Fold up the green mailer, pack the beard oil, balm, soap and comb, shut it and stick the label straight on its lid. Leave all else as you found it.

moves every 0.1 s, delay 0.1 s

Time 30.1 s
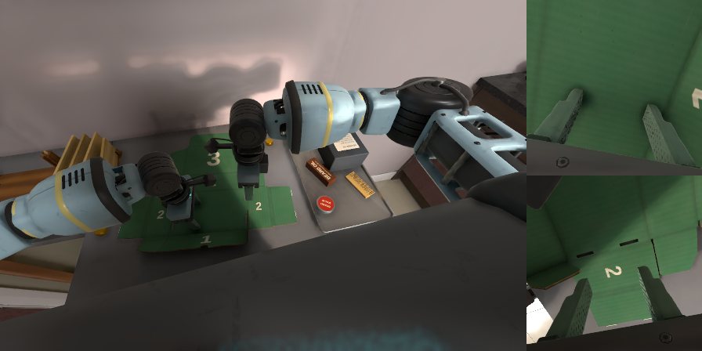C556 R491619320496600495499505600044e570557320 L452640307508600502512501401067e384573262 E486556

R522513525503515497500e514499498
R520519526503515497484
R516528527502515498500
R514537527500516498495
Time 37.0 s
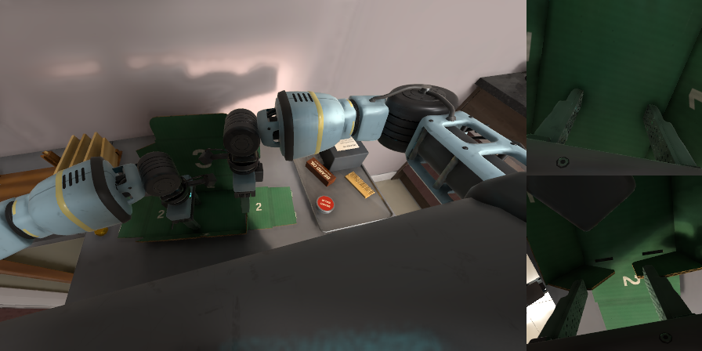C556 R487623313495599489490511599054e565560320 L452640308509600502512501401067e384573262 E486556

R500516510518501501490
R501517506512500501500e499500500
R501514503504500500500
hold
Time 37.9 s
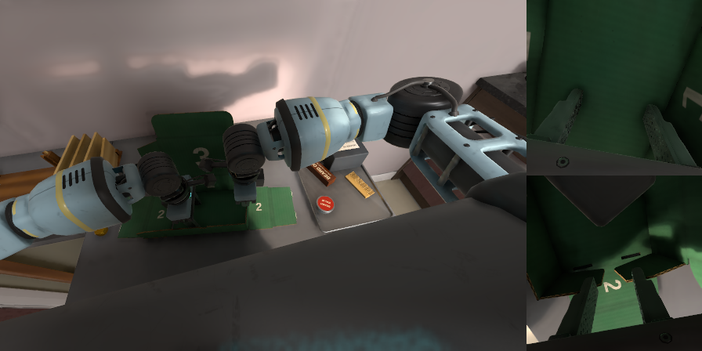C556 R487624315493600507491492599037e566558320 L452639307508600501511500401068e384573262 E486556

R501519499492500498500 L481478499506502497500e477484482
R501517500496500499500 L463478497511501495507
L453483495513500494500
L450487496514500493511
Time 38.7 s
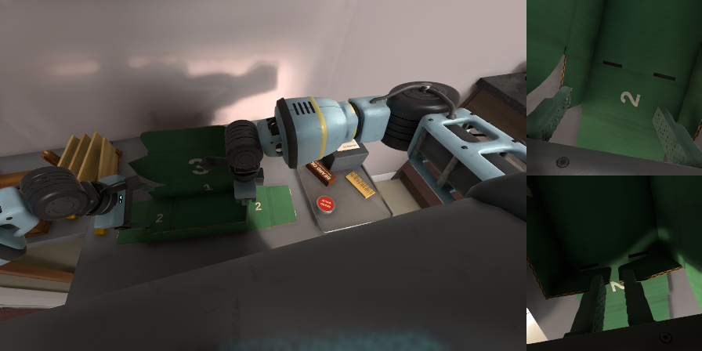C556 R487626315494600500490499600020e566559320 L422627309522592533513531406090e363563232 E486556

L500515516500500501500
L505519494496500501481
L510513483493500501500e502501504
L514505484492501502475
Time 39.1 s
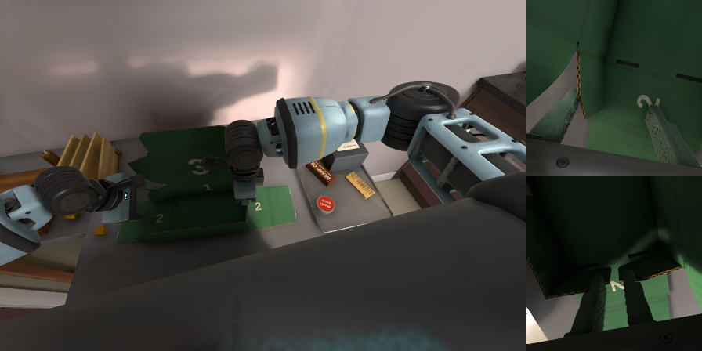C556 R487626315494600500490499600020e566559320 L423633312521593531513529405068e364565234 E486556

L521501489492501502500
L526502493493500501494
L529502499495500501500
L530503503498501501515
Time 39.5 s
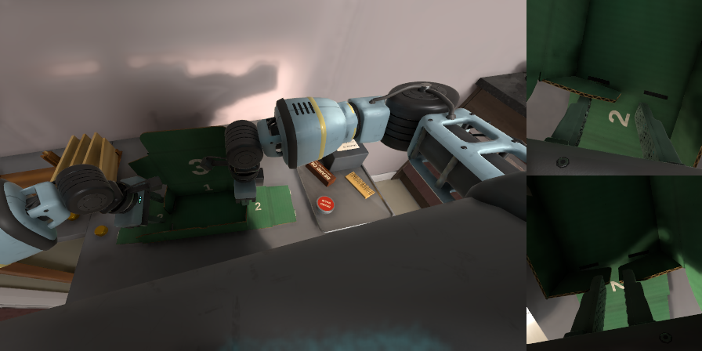C556 R487626315494600500490499600020e566559320 L433633308519596522511520403048e368567242 E486556

L528504507
R501513501 L524504511502500500513
L516504513503500500500
L510500512503500500483
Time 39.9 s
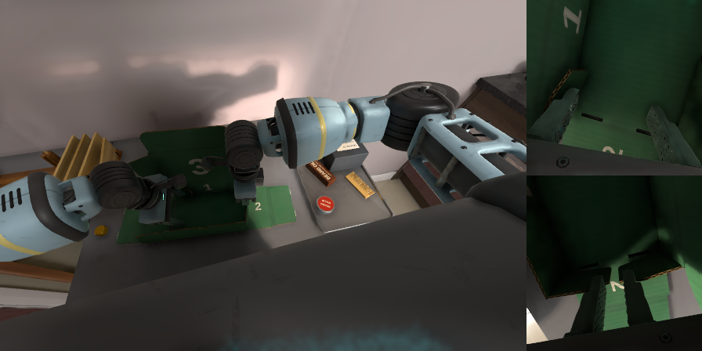C556 R487626315494600500490499600020e566559320 L443634311519595524511522403075e372570248 E486556

L503481506497500500500
L499462500491501500463e499477512
L492462490488501500500
L485473480488501500472
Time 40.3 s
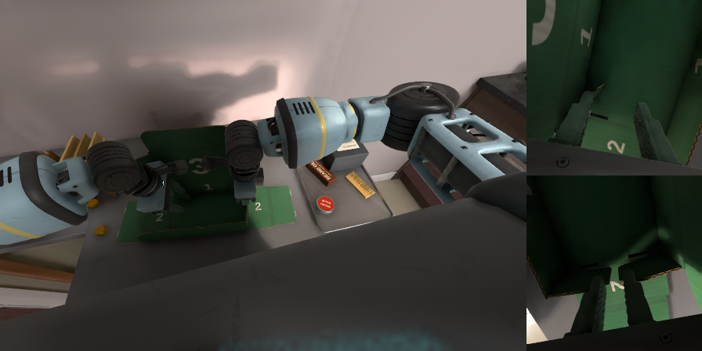C556 R487626315494600500491499600020e566559320 L444623312518597517510515402038e374566252 E486556

L479484472489501499500
L476494467490501499477
L475501465490501500500
L475506466490501500500
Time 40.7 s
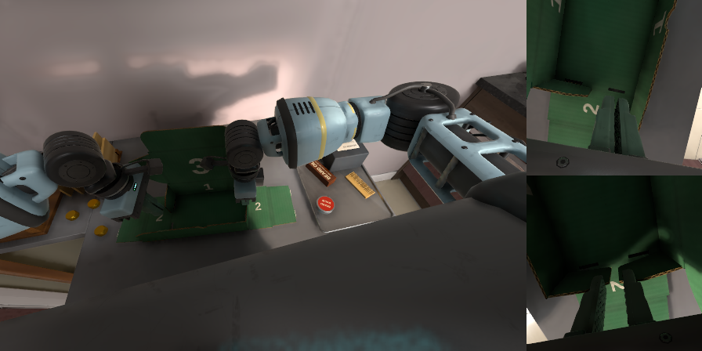C556 R487626315494600500491499600020e566559320 L433618297518598499509498400000e367560243 E486556

L474514467491501499500
L476524471492501499500
L485530486
L495531504500500501500e503508502
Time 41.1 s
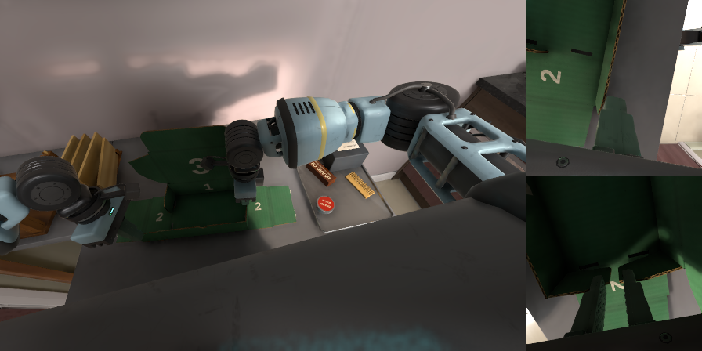C556 R487626315494600500491499600020e566559320 L424626285519598489508487401000e363562233 E486556

L501522520503499501500
L505509531504499501500
L511504532504500501500
L516502529505500500500
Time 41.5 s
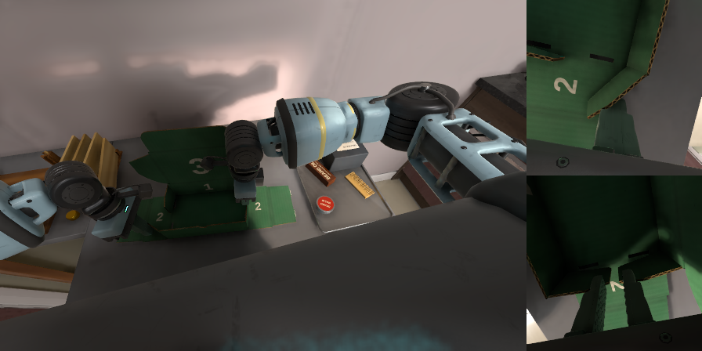C556 R487626315494600500491499600020e566560320 L425632294518598493508491401000e365564238 E486556

L522501523504499500500
L526500515503499501500
L528500507
L528501500
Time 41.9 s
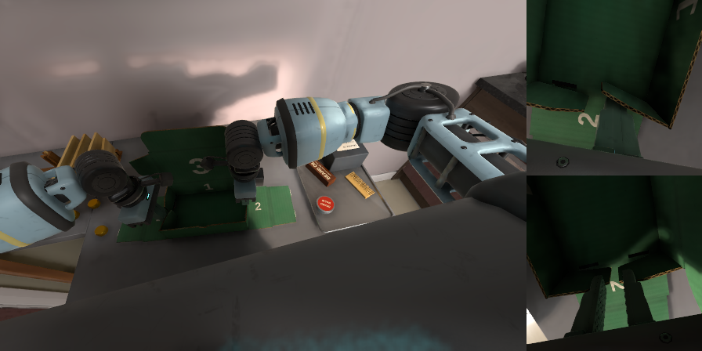C556 R487626315494600500491499600020e566559320 L435632302517598498509497400000e371567247 E486556

L524501494e506502509
L518501490
L512501489
L506498490500499500500
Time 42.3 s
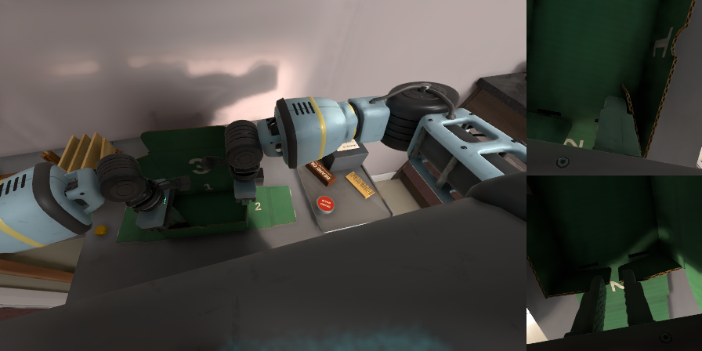C556 R487626315494600500491499600020e566559320 L445632298517598499509497400000e374569251 E486556

L499479497500494504500
L491462505500487507500
L481466506500479507500
L472482504499473505500
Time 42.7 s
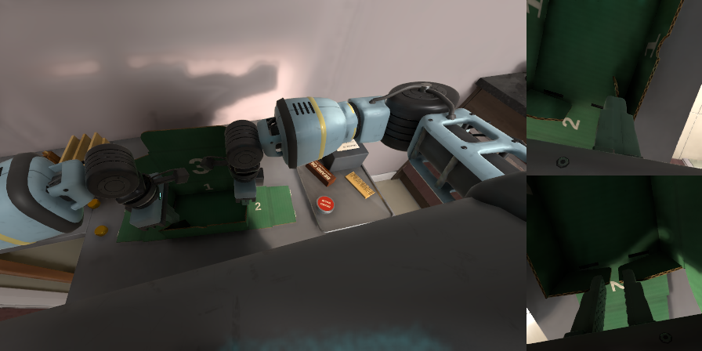C556 R487626315494600500491499600020e566559320 L443622298511599502523499403000e373565252 E486556

L465494502499469503500
L461500502500468502500e486493478
L461503502500469502500e486493477
L461504502500469502500
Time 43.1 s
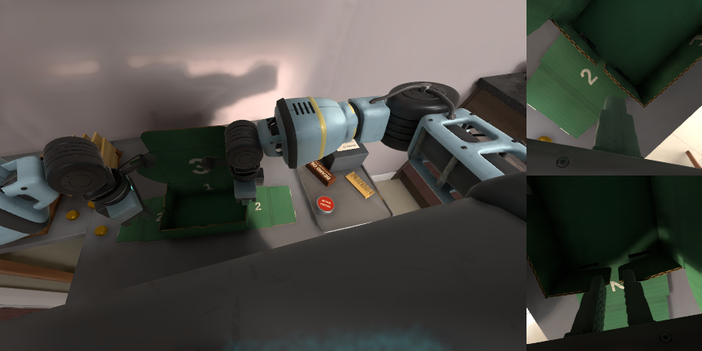C556 R487626315494600500491499600020e566559320 L426619299504600505569501427000e366560243 E486556

L462507503500468502500
L462511504500468502500
L460519507500469501500
L458526510500469499500
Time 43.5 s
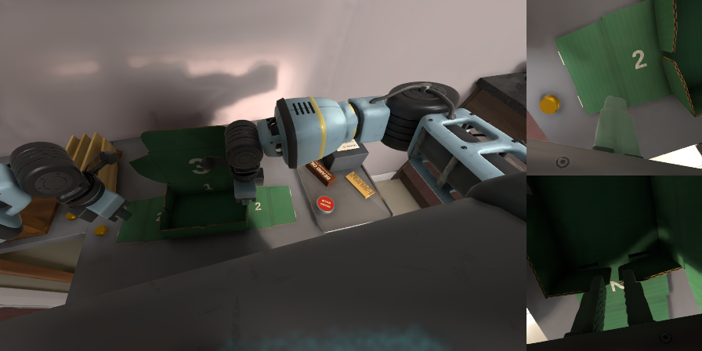C556 R487626315494600500491499600020e566559320 L409624300499600506595502468000e363561235 E486556

L459531511500469499500
L462532511500471499500
L476526507500482499500
L489519504500492500500
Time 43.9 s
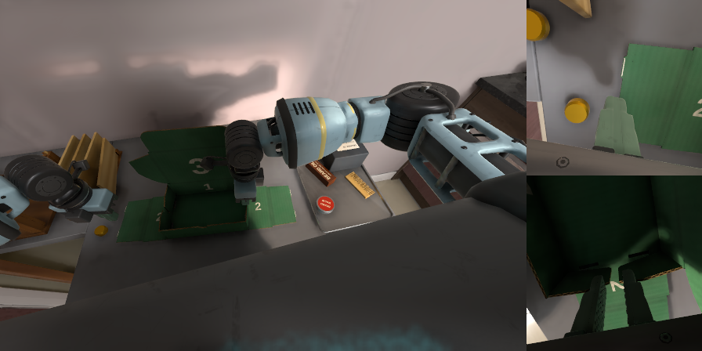C556 R487626315494600500491499600020e566559320 L394636304499600505600500506000e363564232 E486556

L497515502e501502502
L500513501
L500508501
hold
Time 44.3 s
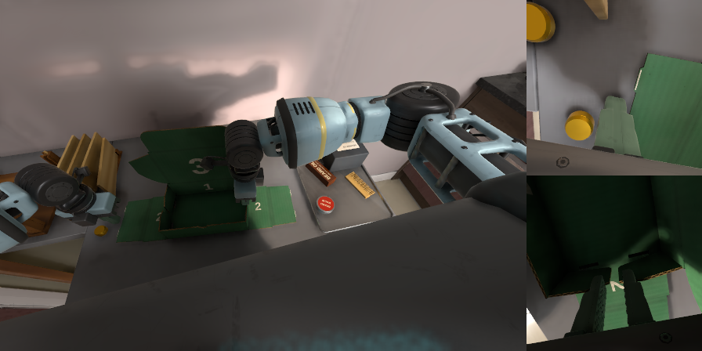C556 R487626315494600500491499600020e566559320 L393641305499600505600500509000e364566233 E486556

L500503501500500500500
hold
L501503501
L505503498500499500500
L508502496500498500500
L509502496
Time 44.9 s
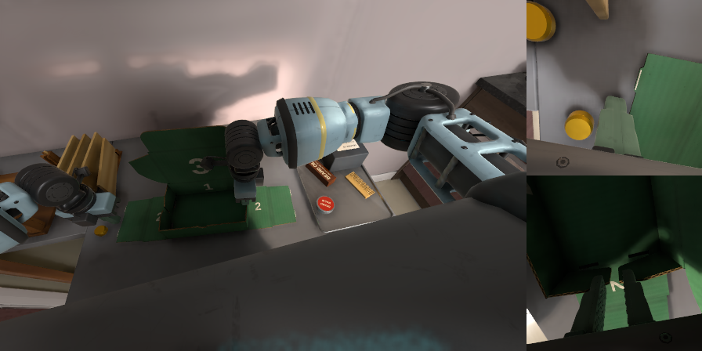C556 R487626315494600500491499600020e566559320 L393641304499600506599501510000e364566232 E486556

L508502499
L506502500
L505501501
L505498501
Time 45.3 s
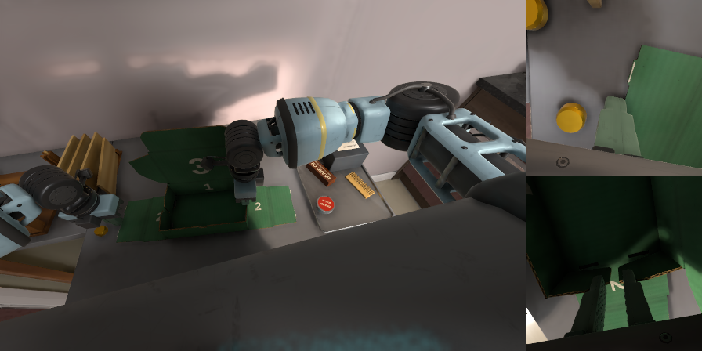C556 R487626315494600500491499600020e566559320 L396641303498600506599501512000e364566232 E486556

L506493501500500498500
L507487502500500495500
L510484502501501491500
L514481503502501487500
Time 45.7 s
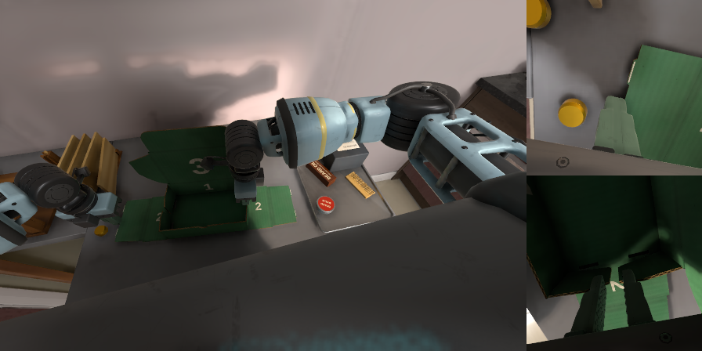C556 R487626315494600500491499600020e566559320 L396637303501600505599498512000e363564231 E486556

L517480504502501484500
L520484504502501482500
L520488505502500484512
L520485505501500493500
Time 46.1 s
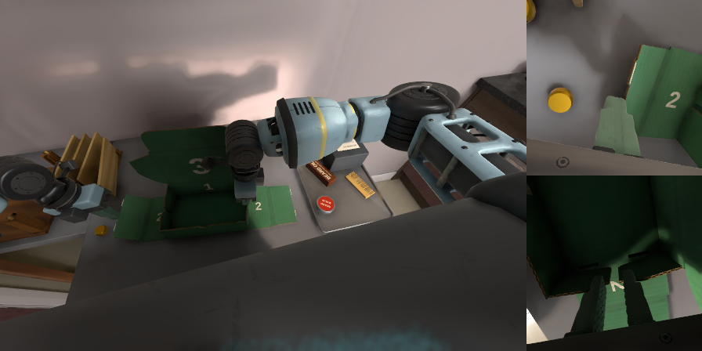C556 R487626315494600500491499600020e566559320 L401630304520598508597479511000e362563228 E486556

L516477504500500502527
L515475503500500506500
L514478503500500506529e502491512
L513483504501500501500
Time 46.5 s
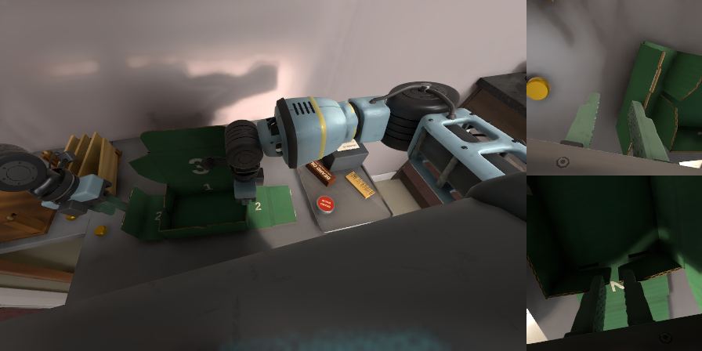C556 R487626315494600500491499600020e566559320 L408620304521597508597479512041e362560231 E486556

L513489504503500496527
L514497504506499491500
L516504505507498488523
L518511506507498485500
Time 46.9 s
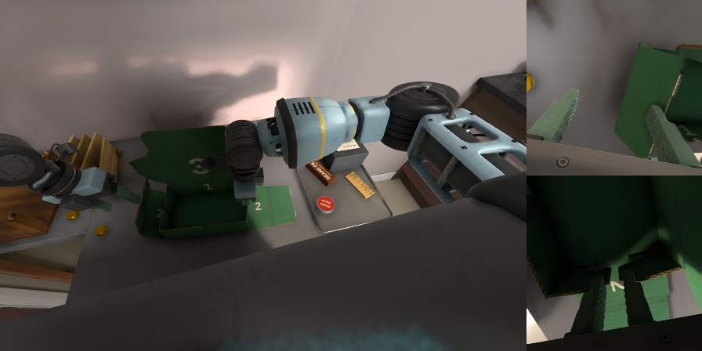C556 R487626315494600500491499600020e566559320 L413616305526596513596473511075e361560230 E486556

L519517507508498484506
L518521507508496485500
L516520507508496487483
L514513506507497491500
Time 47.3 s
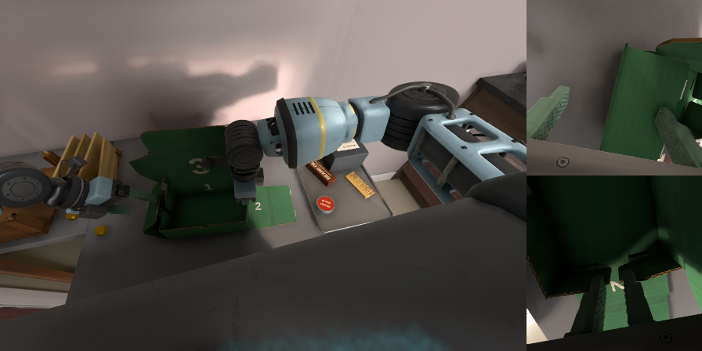C556 R487626315494600500491499600020e566559320 L423623307548583526585448510095e361566224 E486556

L513506505505497495468
L513500505503497499500
L512498505503497500490
L515498505504498501500
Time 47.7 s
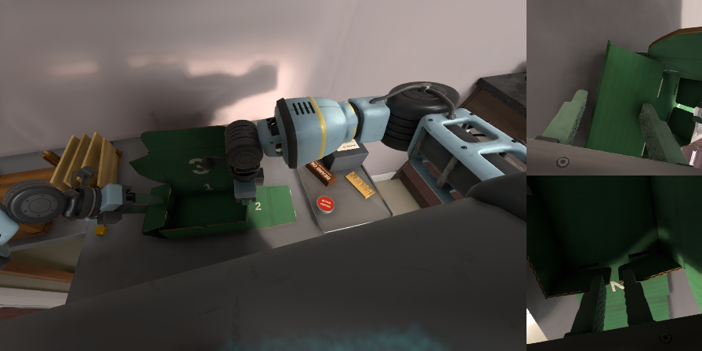C556 R487626315494600500491499600020e566559320 L428625309553578534581441509057e362567223 E486556

L518500505503498503500
L519504504503497508500
L516506504503497514500
L510509503502498518500e508506521
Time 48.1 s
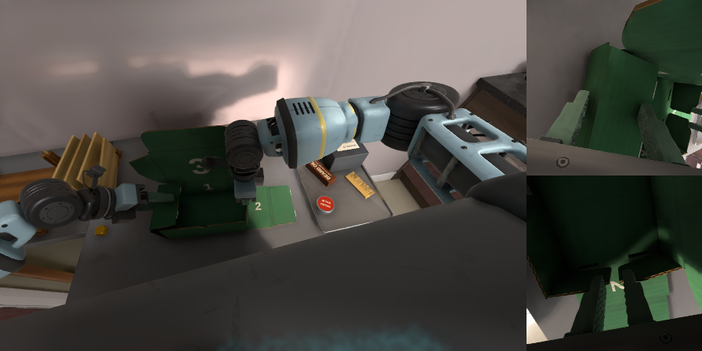C556 R487626315494600500491499600020e566559320 L435624310547579540583446509054e363569226 E486556

L504511502501498518500e509506521
L501513502500498518500e510508520
L499514501500499518496e512509521
L498515501499500519500
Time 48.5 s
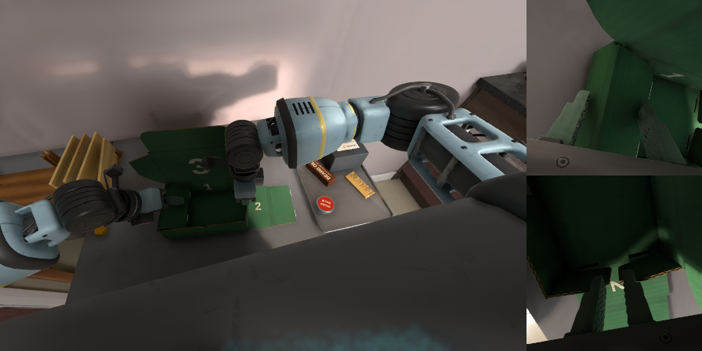C556 R487626315494600500491499600020e566560320 L438629311520587544595472511054e368573237 E486556

L497517500498500518491
L495518501498500515500
L494518501499500512488
L492510503504500508500
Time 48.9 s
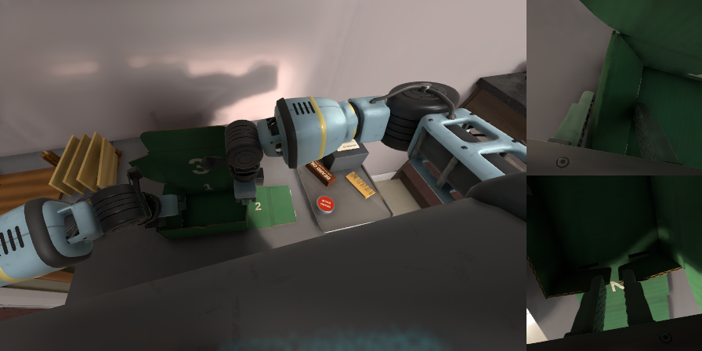C556 R487626315494600500491499600020e566559320 L436635311498590543599496511038e373577244 E486556

L492499506511500504492
L491494508514500502500
L491493509514499502500
L492495507510499502500
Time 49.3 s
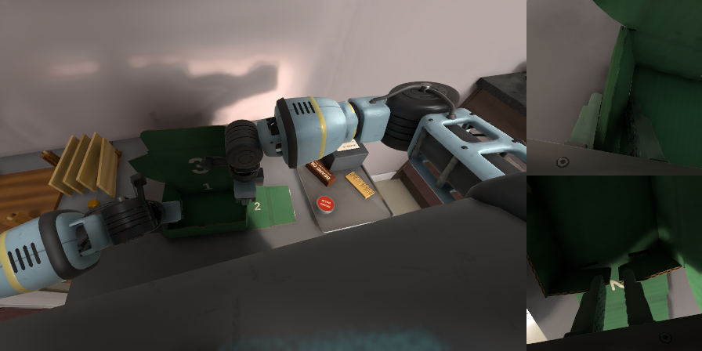C556 R487626315494600500491499600020e565559320 L434635313494583556599500511027e372579240 E486556

hold
hold
hold
hold
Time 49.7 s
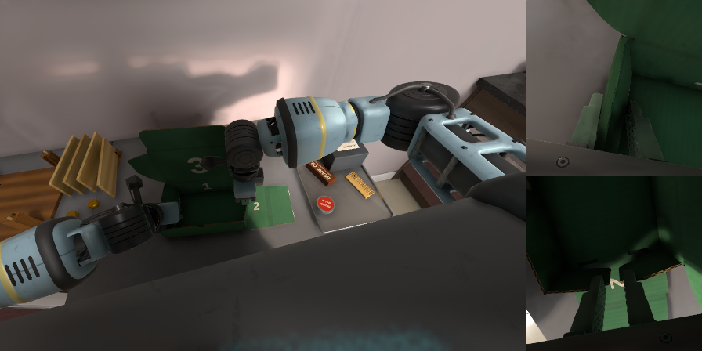C556 R487626315494600500491499600021e565559320 L434634313493579561599500511026e372579239 E486556

L496500501501499500474
hold
hold
hold
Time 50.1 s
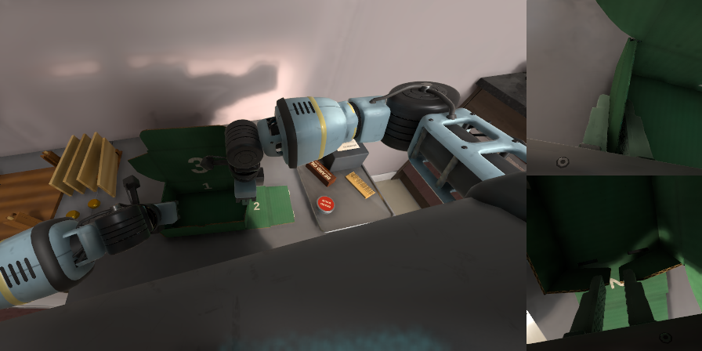C556 R487626315494600501491499600021e566559320 L433634313494579561599499511011e371579238 E486556

hold
hold
hold
hold
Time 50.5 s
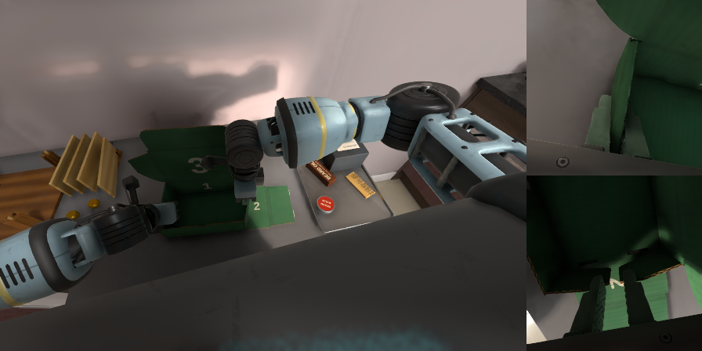C556 R487626315494600500491499600021e566559320 L432634313494579561599500511009e371579238 E486556

hold
R502497500499499499514 L500503502500499501510
R503483499499500499513 L497506502
R507479499500507500500 L495508501501498501500
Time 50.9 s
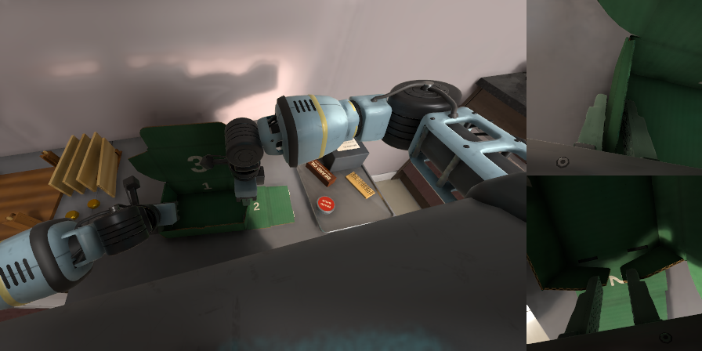C556 R488624315495600500490500599034e566559319 L432635313494579561599500510019e371578237 E486556

R513483498500516500490 L497510499e501501500
R518493496500524499500 L498513499
R521500496500529499491 L498516499500500500491
R522503496500531499500 L498518499
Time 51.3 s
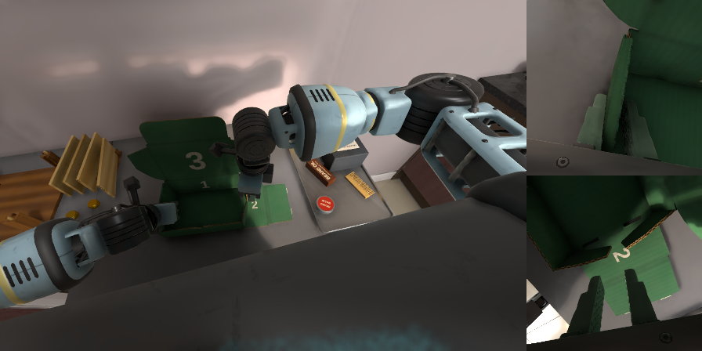C556 R494618313496600502518499598017e571556320 L431636314493579561599500511019e371578238 E486556

R521503497500531499493e519501497 L498520499501500500494
R521504498500531499500e518501497
R521505499501531499493e519503496 L498520499
R522507501501530499500
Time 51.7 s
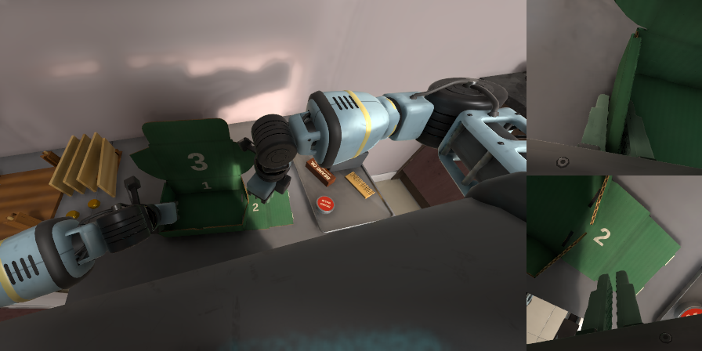C556 R504619312497600504561498580000e580557318 L431636314493580559599500512014e371578238 E486556

R524510504500530500500
R529519509499531500500
R533527514500531501500
R533532517500530501500
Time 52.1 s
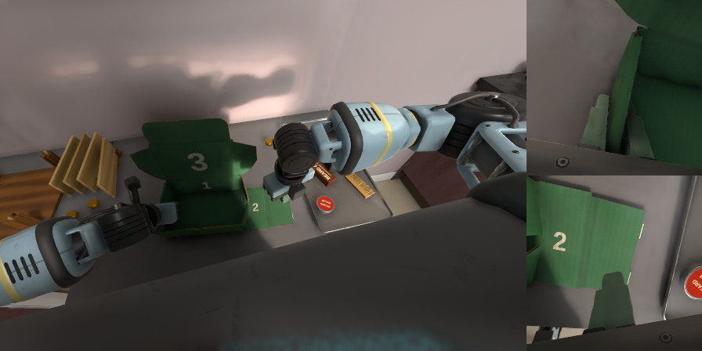C556 R518627315499600505592498538000e594562313 L431637314493581559599500512014e371578239 E486556

R530532518500528501500
R519525513500518501500e515506490
R507517506
R501513502
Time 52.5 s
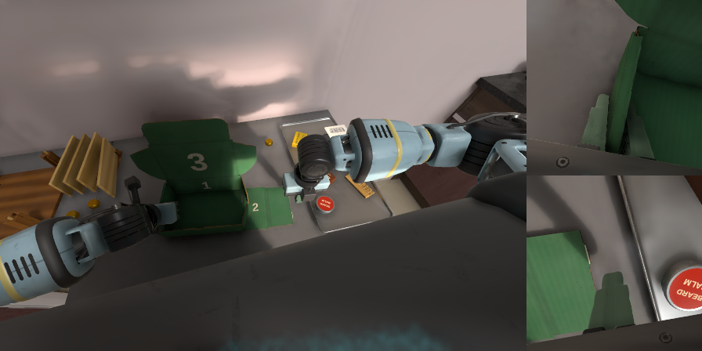C556 R527639320499600506599500512000e601566308 L431637314493581559599500512014e371578239 E486556

R499512501
R498507501
hold
hold
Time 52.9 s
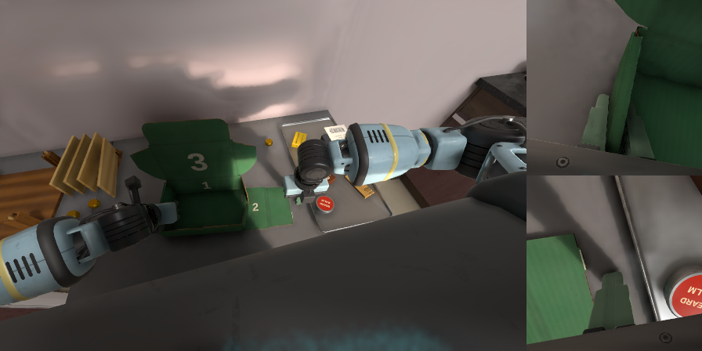C556 R527641320500600506599500512000e601567308 L431637314493581559599500512014e371579239 E486556

hold
hold
L498511500503500501494
L499504500503500501493
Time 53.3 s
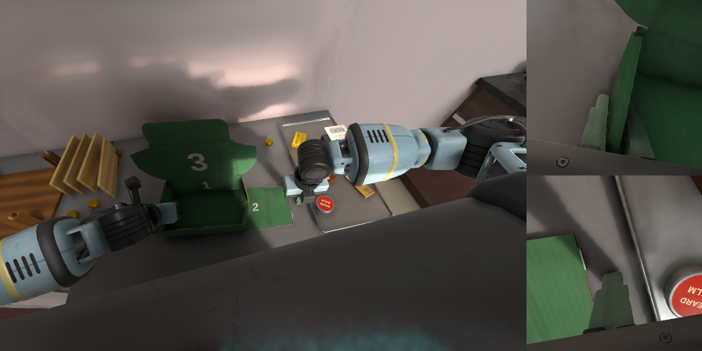C556 R527641320500600505599500512000e601567308 L431637314493581558599501512012e371578239 E486556

L499501501505500500494
L499498501505499501495
L499499502503499502495
L499501502502500502497
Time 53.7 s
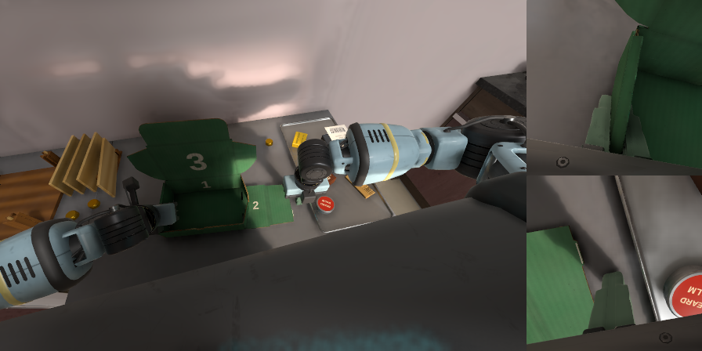C556 R527641319500600505599499512000e601567308 L431636313494580560599499512009e371578238 E486556

L498504502
L498507501
L498514501
L498519501
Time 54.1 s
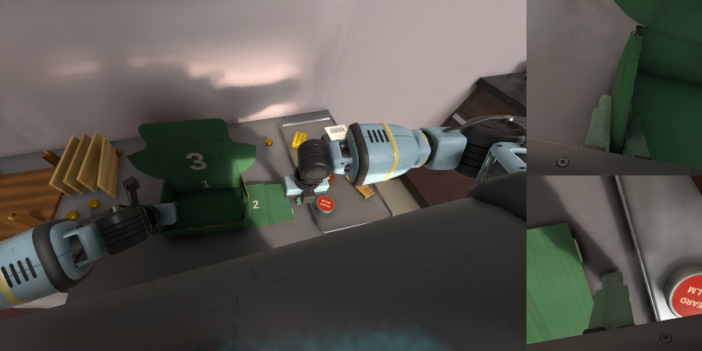C556 R527641320500600505599499512000e601567308 L431636314494580560599500511009e371579238 E486556

L498520500502499501495
L498519500503499501510
L498517499504499502505
L498517500
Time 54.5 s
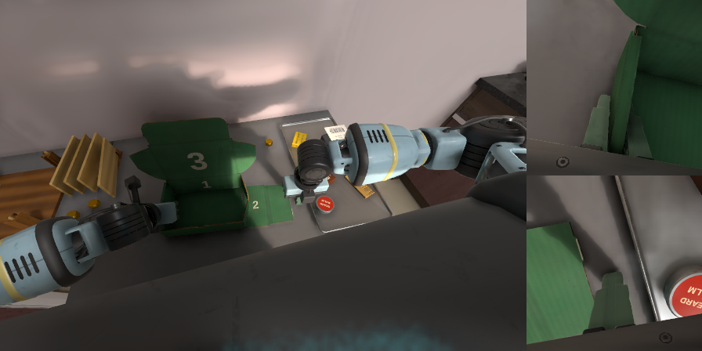C556 R527641320500600505599500512000e601567308 L431637314494581558599500511015e371579239 E486556

hold
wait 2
L499509500504499501495
L499503500504499501486
L498500500
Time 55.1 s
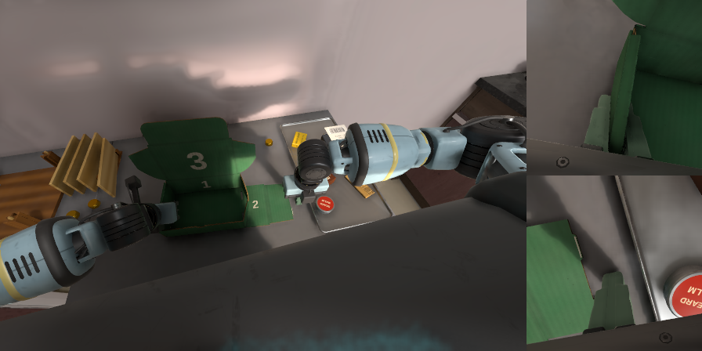C556 R527641320500600505599499512000e601567308 L431637314494581558599500511010e371579238 E486556

L499498501
L499498501
hold
L499503501501500501510
